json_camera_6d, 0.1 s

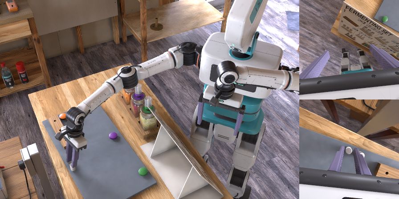R -350 280 1604, -18 82 54, -68 -50 53, 30. L 255 99 1340, 1 72 69, -91 -28 30, 128. Base. Camera 1374, -1 -72 -69
{"right": {"position": [-0.350, 0.280, 1.604], "rotation": [-0.708, 0.275, -0.650, -0.683, -0.499, 0.533], "gripper": 0.030}, "left": {"position": [0.255, 0.099, 1.340], "rotation": [-0.412, 0.631, -0.657, -0.911, -0.279, 0.302], "gripper": 0.128}, "base": [0.000, 0.000, 0.000]}

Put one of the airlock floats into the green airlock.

{"right": {"position": [-0.350, 0.287, 1.611], "rotation": [-0.708, 0.275, -0.651, -0.684, -0.499, 0.533], "gripper": 0.031}, "left": {"position": [0.255, 0.099, 1.340], "rotation": [-0.412, 0.631, -0.657, -0.911, -0.279, 0.302], "gripper": 0.128}, "base": [0.000, 0.000, 0.000]}
